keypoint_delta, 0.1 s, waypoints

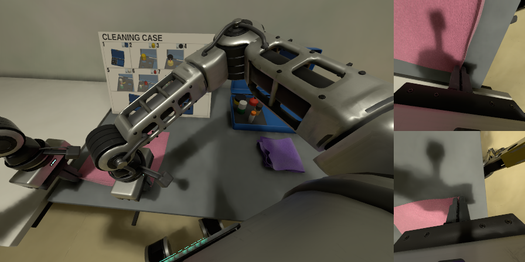R -143 405 139, 0 100 4, -11 4 -99, 3. L -362 405 164, 0 100 5, -11 5 -99, 3. Base. Head -23 50. Camera 1199, 0 76 64, 100 0 0

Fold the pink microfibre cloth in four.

R500503503503500506502500497 L500504503499500496500500505 B500500500
